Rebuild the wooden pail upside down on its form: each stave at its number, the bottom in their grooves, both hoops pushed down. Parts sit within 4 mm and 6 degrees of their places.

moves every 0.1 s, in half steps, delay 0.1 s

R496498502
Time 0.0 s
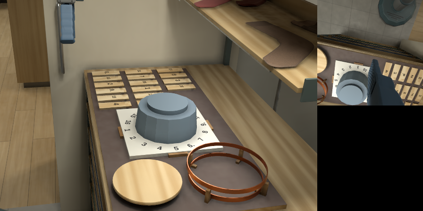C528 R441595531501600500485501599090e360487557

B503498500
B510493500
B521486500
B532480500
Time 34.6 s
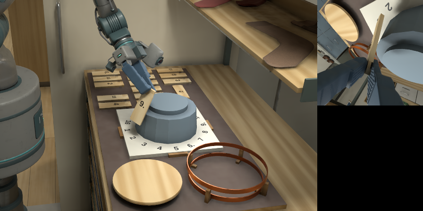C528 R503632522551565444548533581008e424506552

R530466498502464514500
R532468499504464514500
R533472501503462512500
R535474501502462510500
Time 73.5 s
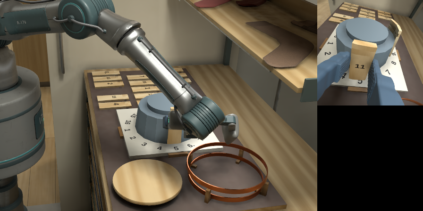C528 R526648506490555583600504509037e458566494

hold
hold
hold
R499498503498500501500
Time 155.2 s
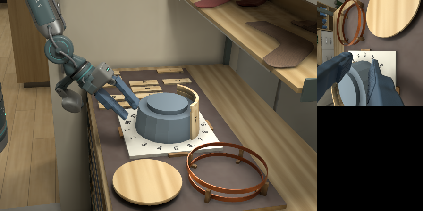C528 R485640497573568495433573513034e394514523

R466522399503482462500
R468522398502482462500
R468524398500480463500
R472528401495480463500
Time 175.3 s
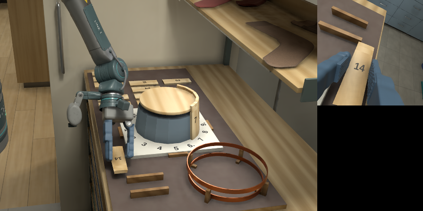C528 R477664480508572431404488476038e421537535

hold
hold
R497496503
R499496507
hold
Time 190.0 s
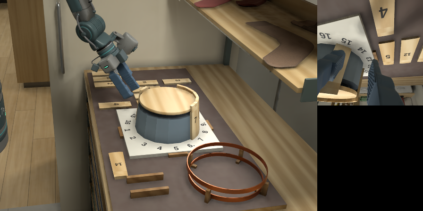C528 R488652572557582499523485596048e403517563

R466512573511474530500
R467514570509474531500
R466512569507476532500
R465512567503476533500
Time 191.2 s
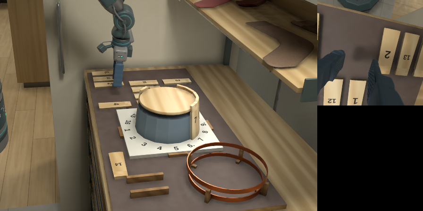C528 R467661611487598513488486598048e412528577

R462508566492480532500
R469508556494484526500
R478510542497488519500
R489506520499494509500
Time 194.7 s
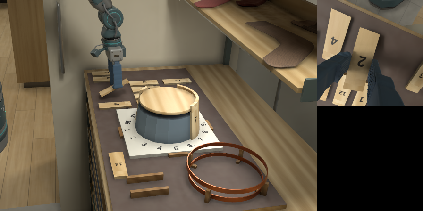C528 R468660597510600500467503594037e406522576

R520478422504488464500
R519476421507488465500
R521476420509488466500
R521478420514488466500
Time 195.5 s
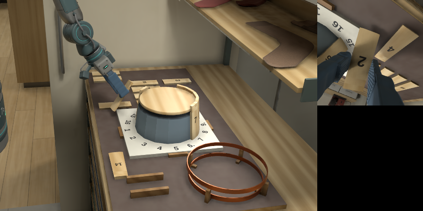C528 R476652565553583519455509589037e400513552

R518484419525488472500
R520484418526486474500
R519488416527484476500
R520490413525482477500
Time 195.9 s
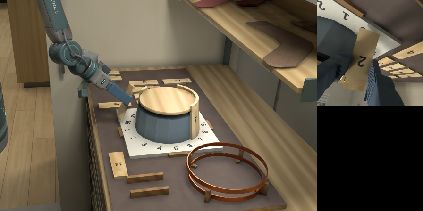C528 R480649548565566537448503585037e403518534

R523494410522480475500
R523498410519478477500
R520504429514480481500
R515508453507486486500
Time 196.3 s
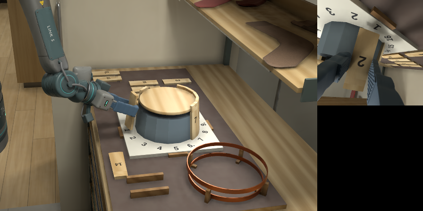C528 R485648530567548556436499577037e407530512

R509504479
R502500495499498498500
R499496503500500500500
hold
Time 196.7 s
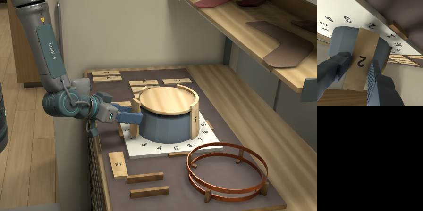C528 R487650523566542562431500572037e409537506

R498498501
R505502507
R518510516
R524514520
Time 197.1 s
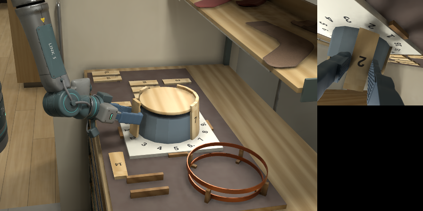C528 R487650523566542562431500573037e409537506

R518510516499500498500
R508504508499500498500
R502500504
R499500503500500500510
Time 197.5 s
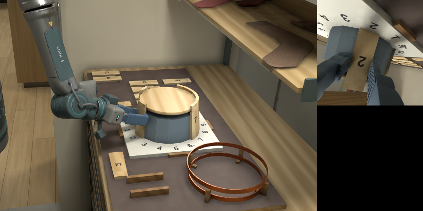C528 R491653526566542563431500572037e412540507

R499500503500500500508
hold
hold
hold
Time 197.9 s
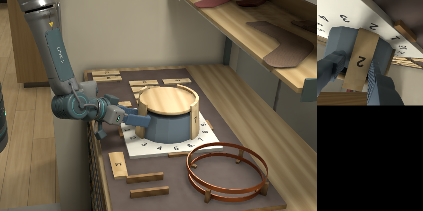C528 R492653526566542563431500572045e413540507

hold
R496496502
R493496503
hold
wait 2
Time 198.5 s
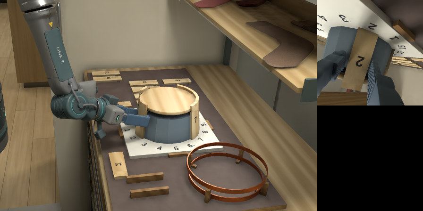C528 R491653527566542563431500572045e413540507

hold
hold
R497498503
hold
hold
R496496502
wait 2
R487494495
R475490491498500501503
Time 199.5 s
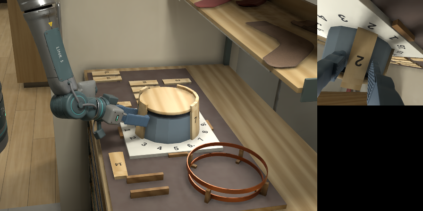C528 R491653527566542563431500572045e413540507

R462486512499508507500
R452484542496516517500
R447488574492522523500
R444492589487522527500
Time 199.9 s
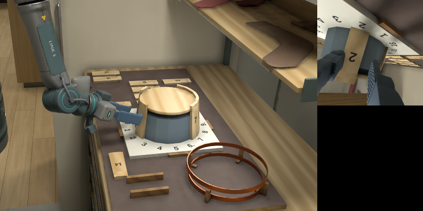C528 R484651529567546559435497576048e409533510

R445500597484518528500
R448502598479514528500
R452504598475512528500
R454506597474510526500
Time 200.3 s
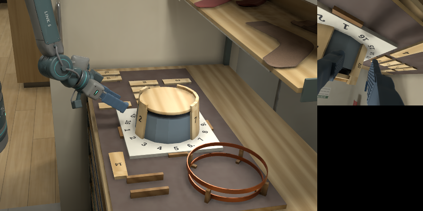C528 R474651548564564543447495585048e404520529

R457508598474508526500
R461508599473506529500
R466508601473506529500
R468510600476506530500
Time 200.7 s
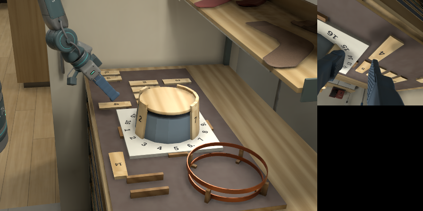C528 R466653568552581526454502589048e398512551

R470512595480508530500
R474512589482510529500
R476514588483512531500
R475516591486512534500
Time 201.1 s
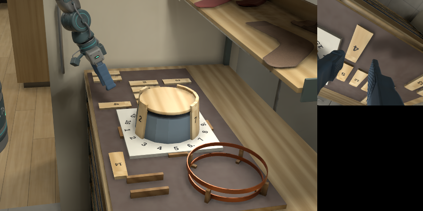C528 R461655587535593510458506591048e394511568

R479514589491512536500
R484512585495512535500
R486510582498514536500
R487510583498512538500
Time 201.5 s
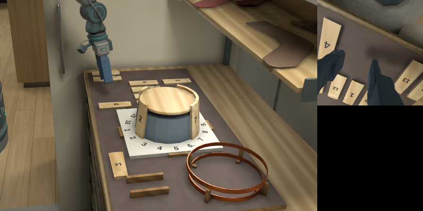C528 R458658605513599499465505594048e398517580

R490510584501510539500
R493510586503510538500
R498510588505508537500
R501512591507506536500
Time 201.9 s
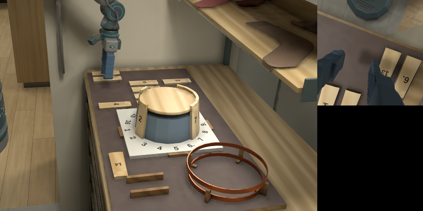C528 R456661623486599499473498596048e406529590

R501512575507504532500
R502512551507502523500
R501506523505500511500
hold
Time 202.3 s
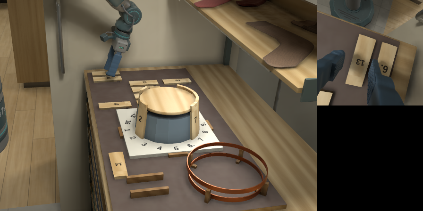C528 R456663639465594503477489597048e414544597

hold
R499498498
hold
R499504498
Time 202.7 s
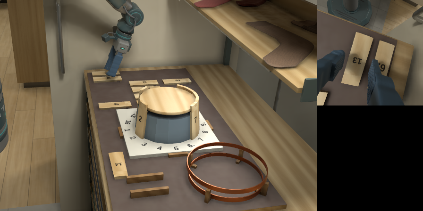C528 R457664640464593503477488597048e415545598

R500518496502502499500
R501530493
R501530493
R500522494
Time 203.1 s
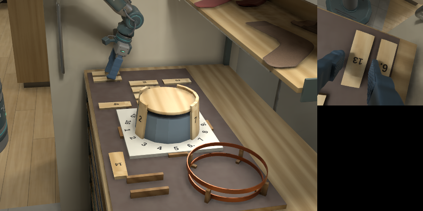C528 R457668640464593504478487597048e416547598

R498514494
R500506494
R498504496500500500479
R498504496
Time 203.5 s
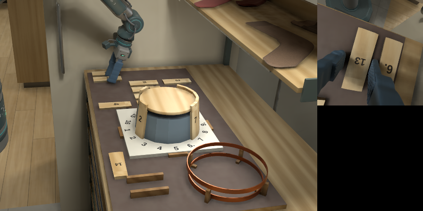C528 R457671639464593504478488597047e417549598

hold
hold
hold
hold
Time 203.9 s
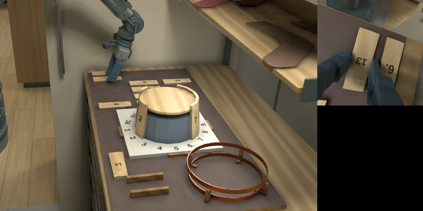C528 R457671638464593504478488597037e418549598

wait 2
R498492501
R499482498502500499500
R509472485497508493500
R522466469490516482500
R534466457485520476500
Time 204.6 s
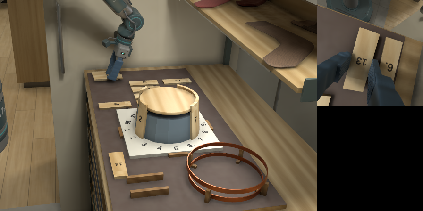C528 R459668637467594504481490598037e417547597

R540468451482522473500
R543472447482524473500
R543474447481524471500
R543478447481524471500
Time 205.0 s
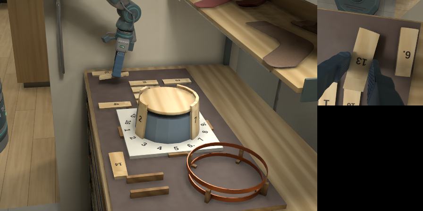C528 R467662628485599497497503600037e413538593

R544480449481524471500
R541482448482524473500
R541480448482524473500
R539482449481524471500
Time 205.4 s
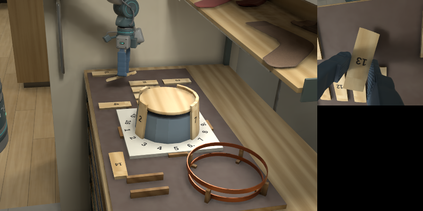C528 R476658618502599485516514598037e410534591

R540482451481524471500
R538484451481522471500
R537486450481524471500
R536486450481524471500
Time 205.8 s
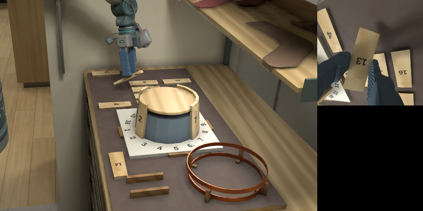C528 R484655608517594472535521591037e409532590

R536486450481524471500
R536486450481524471500
R536486450481524471500
R536488450481524471500
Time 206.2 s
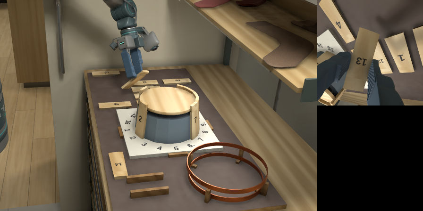C528 R492653598529586457554522581037e410534591

R534488451481524471500
R536488452482524473500
R536488452482524473500
R536490450481524471500
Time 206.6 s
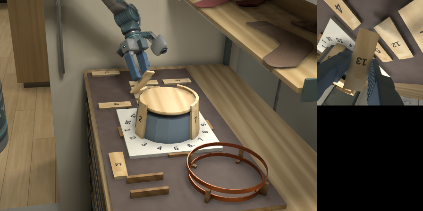C528 R499651589535574442571520567037e414539592

R534490451481524471500
R534490451481524471500
R536490450482524473500
R535494449484524472500
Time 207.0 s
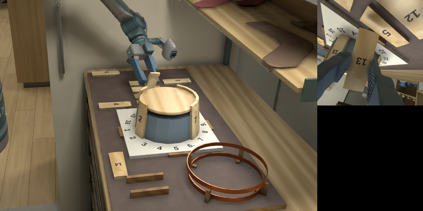C528 R506650579536558427585512552037e419547593

R531494450484522472500
R522498460486518478500
R514498472489512483500
R506498484
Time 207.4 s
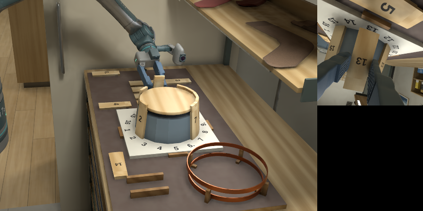C528 R512650571533545417593501538037e425558593

hold
R497498497500500500500
R497498499
hold
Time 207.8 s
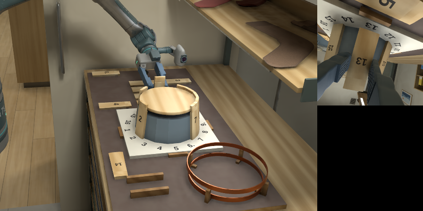C528 R513650569533542416593499536037e426560593

R502502488
R506510467
R508514458501500497500
R506512467
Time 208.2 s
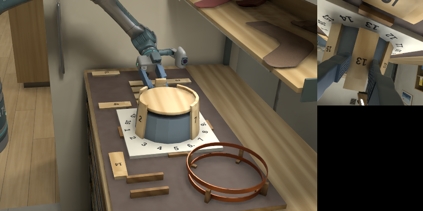C528 R514651566533542416593500536037e427561591

R502506484
hold
R499500498500500500510
R499500498500500500508
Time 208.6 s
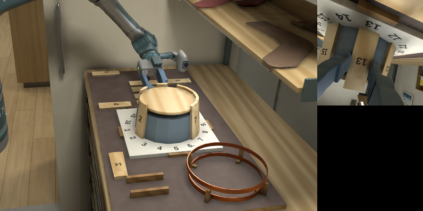C528 R515653563533542416593498536037e428561589

hold
hold
hold
R501496502
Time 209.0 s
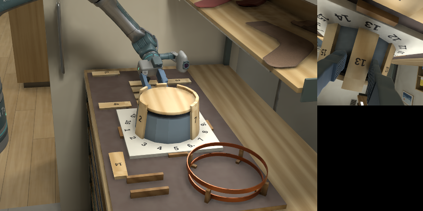C528 R515653563533542416593499536045e428562589

hold
hold
R497498499
hold
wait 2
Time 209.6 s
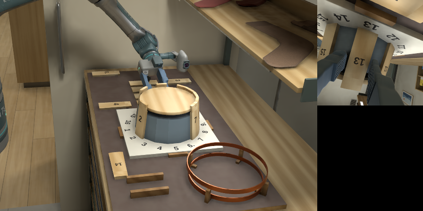C528 R515653564533542416593498536045e428562590

hold
R498498494
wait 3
R496492510
R493488525501498502503
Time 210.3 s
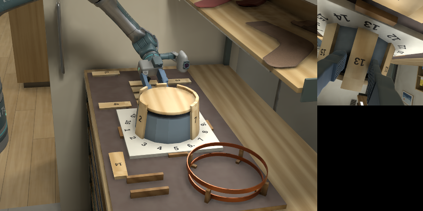C528 R515653563533542416593499536045e428562589

R496488536502490506500
R503490542506480510500
R508494551509470516500
R512500560511466517500
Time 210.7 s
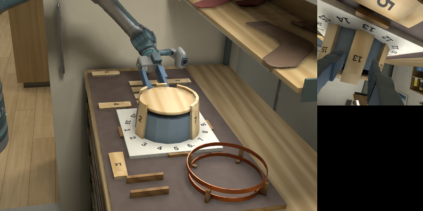C528 R515652570537545419591501542048e426559592

R515506567512466519500
R517508571512466519500
R518508575513464516500
R516510576513464516500
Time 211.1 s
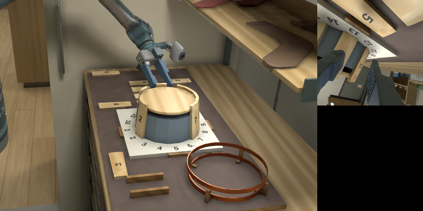C528 R518653583548556433577508563048e422554594

R516512576514466518500
R517512577514466518500
R517512577513466516500
R515512578513464516500
